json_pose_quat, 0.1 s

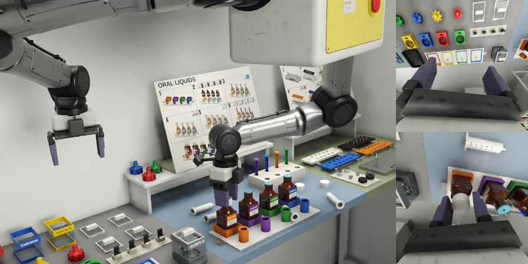R 299 -111 958, 0 0 -100, 14 -99 0, 42. L 472 230 1159, 1 0 -100, -47 -88 0, 94. Base. Camera -389 795 1486, 63 -73 -28, -77 -64 -5
{"right": {"position": [0.299, -0.111, 0.958], "rotation": [0.001, -0.997, -0.073, -0.001], "gripper": 0.042}, "left": {"position": [0.472, 0.230, 1.159], "rotation": [0.001, -0.970, 0.243, -0.002], "gripper": 0.094}, "base": [0.000, 0.000, 0.000]}

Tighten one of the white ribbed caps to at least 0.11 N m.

{"right": {"rotation": [0.001, -0.946, -0.324, 0.000]}, "left": {"position": [0.472, 0.231, 1.158]}}
